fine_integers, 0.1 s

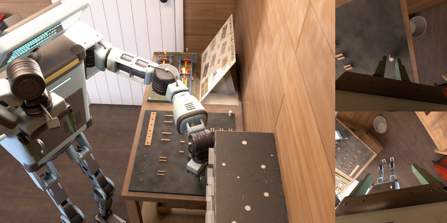R 396 -171 490, 0 0 -100, 0 -100 0, 110. L 598 214 52, 0 0 -100, 2 -100 0, 26. Base. Camera 984 -403 1124, -46 54 -70, 79 61 -5
39612,-17067,49047,-31395,-6,-32,11000,59799,21433,5156,-31397,-367,-25,2551,0,0,0

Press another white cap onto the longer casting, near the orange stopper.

39603,-17063,49067,-31395,-7,-37,11000,59798,21433,3456,-31396,-359,-40,2551,-11,-26,3
